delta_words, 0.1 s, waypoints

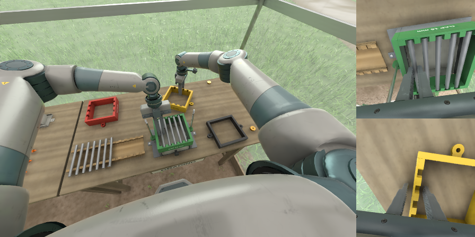R 25 639 690, 0 100 1, -34 1 -94, 38. L -87 549 292, 9 94 -33, 97 0 25, 11. Base. Camera 656, 0 82 57, 100 0 0

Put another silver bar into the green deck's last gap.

R right 1 down 1 away 1 ccw 1 close 38 L down 1 tipaway 0 open 10 B500500500
